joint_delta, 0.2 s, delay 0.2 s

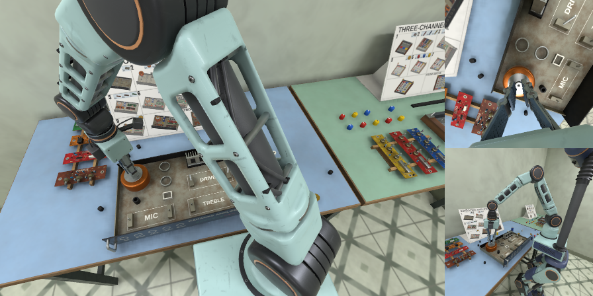R joints -37 30 9 106 -7 44 102, 367 334 79, 0 0 -100, -79 -62 0, 16. Torso joints 318. Base. Camera -8 120 644, 58 -12 -81, -21 -98 0

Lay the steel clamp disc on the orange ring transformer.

R499503499502500495501484
